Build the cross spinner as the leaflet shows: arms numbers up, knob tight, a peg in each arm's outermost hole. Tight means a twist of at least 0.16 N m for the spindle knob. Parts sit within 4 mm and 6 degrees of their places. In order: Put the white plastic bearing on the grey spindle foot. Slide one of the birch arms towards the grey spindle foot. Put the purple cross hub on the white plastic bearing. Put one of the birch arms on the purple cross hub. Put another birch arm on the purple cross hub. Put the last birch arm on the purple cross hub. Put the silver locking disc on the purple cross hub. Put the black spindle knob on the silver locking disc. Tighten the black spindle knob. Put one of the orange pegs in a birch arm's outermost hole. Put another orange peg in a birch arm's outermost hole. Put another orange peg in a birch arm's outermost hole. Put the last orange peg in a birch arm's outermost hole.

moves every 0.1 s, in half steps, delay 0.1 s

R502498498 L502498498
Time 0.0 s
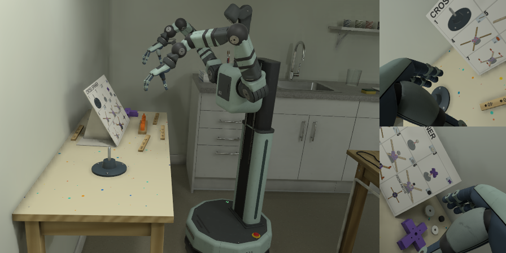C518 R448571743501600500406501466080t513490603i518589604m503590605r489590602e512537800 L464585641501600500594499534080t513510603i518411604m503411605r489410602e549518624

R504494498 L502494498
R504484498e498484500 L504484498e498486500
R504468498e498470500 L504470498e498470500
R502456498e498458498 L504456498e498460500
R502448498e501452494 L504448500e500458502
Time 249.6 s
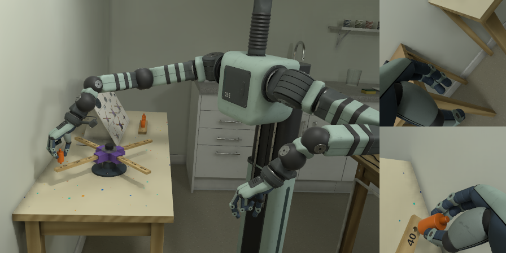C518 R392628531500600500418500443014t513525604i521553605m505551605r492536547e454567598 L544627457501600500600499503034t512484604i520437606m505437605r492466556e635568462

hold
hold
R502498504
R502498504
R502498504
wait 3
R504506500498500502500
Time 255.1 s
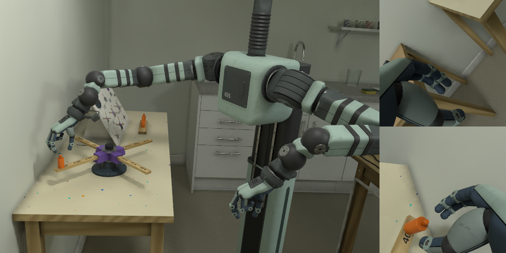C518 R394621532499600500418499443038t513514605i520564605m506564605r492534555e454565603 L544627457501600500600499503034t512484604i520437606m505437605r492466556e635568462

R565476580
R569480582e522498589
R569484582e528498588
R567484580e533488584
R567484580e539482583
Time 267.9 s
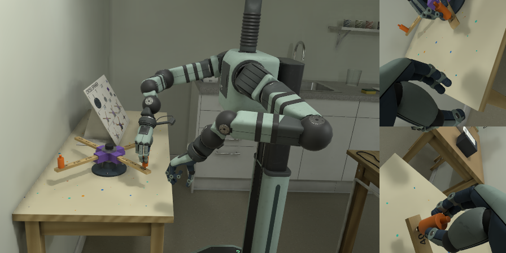C518 R466629536500600497482497402014t513527604i521554605m506553605r492536547e474571629 L498627496501600499592499460034t512484604i520437606m505437605r492466556e582568462

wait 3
R502500504
R503500506
hold
Ri497487495
R502498502
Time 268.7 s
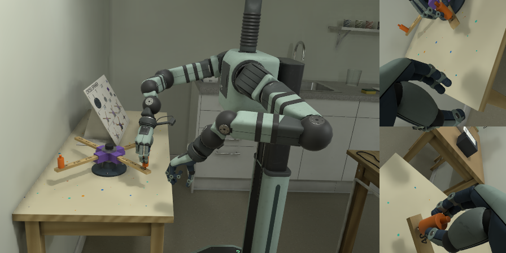C518 R466629536500600497482497402014t513527604i521554605m506553605r492536547e474572629 L498627496501600500592499460034t512484604i520437606m505437605r492466556e582568462

hold
hold
R500498500t503522491
R500500498498500502500
R502500500
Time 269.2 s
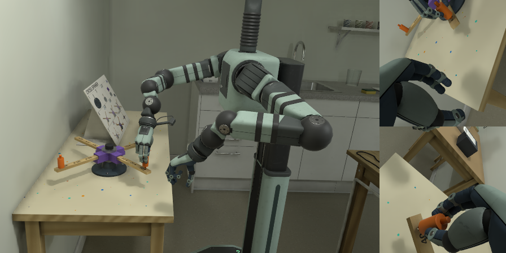C518 R466629536500600497482498402014t513526604i520554605m506553605r492536547e474572629 L498627496501600500592499460034t512484604i520437606m505437605r492466556e582568462

hold
hold
hold
R502500500
R502502500502500502500
R502504502
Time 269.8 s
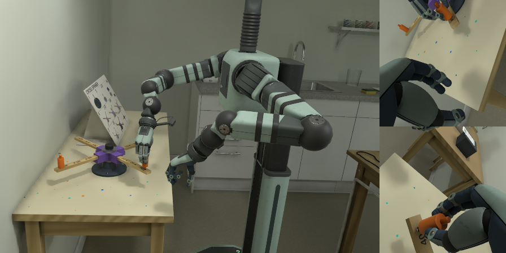C518 R466629535499600497482497402014t513526604i520554605m506553605r492536547e474572629 L498627496501600500592499460034t512484604i520437606m505437605r492466556e582568462

R502504502500500500500
R502506502
R502506502
R502504502e504512498
R502504502e504512498
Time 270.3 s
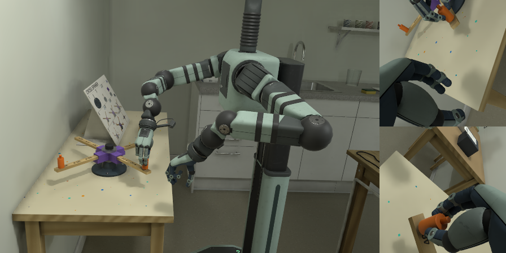C518 R466631535499600497482497402014t513526604i520554605m506553605r492536547e474573629 L498627496501600500592499460034t512484604i520437606m505437605r492466556e582568462

R502506502e502506498
R502504502
hold
hold
Rt501517494i499490497m499492497
Rt500506498i499497499m500497499
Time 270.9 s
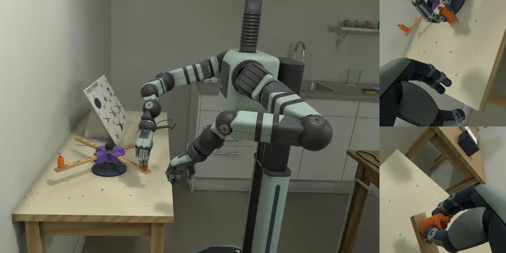C518 R466632536499600497482497402014t513526604i520554605m506553605r492536547e474574629 L498627496501600500592499460034t512484604i520437606m505437605r492466556e582568462

Rt500499500i500501500m500501500
hold
Ri500501500m500501500
Rt500499500i500501500m500501500
Rt500498500i500503500m500503500
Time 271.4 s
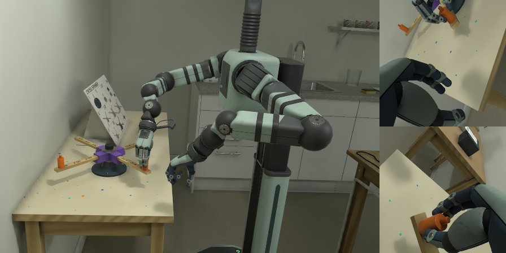C518 R466632536499600497482497402018t513524604i520555605m505555605r492536547e474574629 L498627496501600500592499460034t512484604i520437606m505437605r492466556e582568462

Rt500492500i500507500m500507500r500499502
Rt500491500i500509500m500509500r500499504
Ri500506500r500499504
Ri500502500m500503500r500499505
Rr500499504
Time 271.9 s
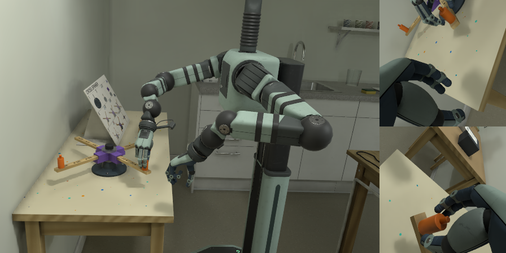C518 R466632536499600497482497402035t513516604i520564605m505563605r492535550e474574629 L498627496501600500592499460034t512484604i520437606m505437605r492466556e582568462

Rr500499504
hold
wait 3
R502498502
R502494502
R502480502
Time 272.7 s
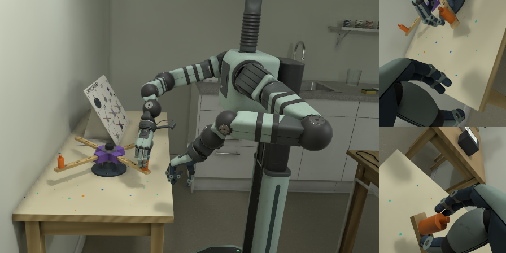C518 R466632536499600497482497402037t513515604i520564605m505564605r492534555e474574629 L498627496501600500592499460034t512484604i520437606m505437605r492466556e582568462

R502466502
R502458502
R503454506
R501454526504504500500
R496456552506508499500e492476531
